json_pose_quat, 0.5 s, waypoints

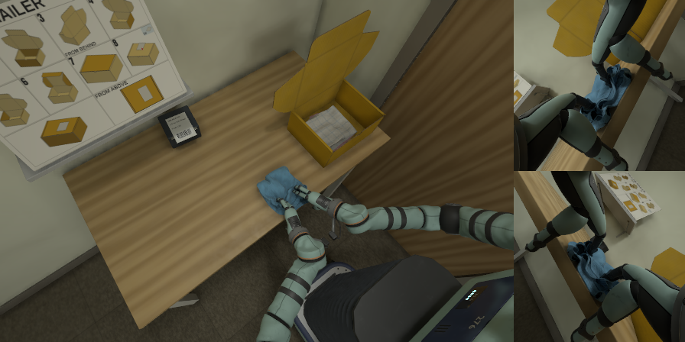R 489 -26 -2, 45 1 -89, 85 31 43, 81, tips 12 -10 103, 17 86 105, 4 89 105. L 488 69 -3, 45 0 -90, -85 30 -43, 81, tips 13 11 103, 18 -84 106, 3 -90 105. Base. Camera 351 315 897, 33 -27 -91, -58 -81 3
{"right": {"position": [0.489, -0.026, -0.002], "rotation": [0.182, 0.569, 0.790, 0.140], "gripper": 0.081, "thumb": [0.012, -0.010, 0.103], "index": [0.017, 0.086, 0.105], "middle": [0.004, 0.089, 0.105]}, "left": {"position": [0.488, 0.069, -0.003], "rotation": [0.184, -0.576, 0.785, -0.136], "gripper": 0.081, "thumb": [0.013, 0.011, 0.103], "index": [0.018, -0.084, 0.106], "middle": [0.003, -0.090, 0.105]}, "base": [0.000, 0.000, 0.000]}

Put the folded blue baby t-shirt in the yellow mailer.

{"right": {"position": [0.453, -0.027, -0.026], "rotation": [0.403, 0.505, 0.704, 0.294], "gripper": 0.070, "thumb": [0.013, -0.010, 0.104], "index": [0.019, 0.074, 0.107], "middle": [0.004, 0.090, 0.105]}, "left": {"position": [0.453, 0.069, -0.027], "rotation": [0.405, -0.508, 0.702, -0.292], "gripper": 0.070, "thumb": [0.013, 0.011, 0.104], "index": [0.019, -0.074, 0.107], "middle": [0.003, -0.089, 0.105]}}
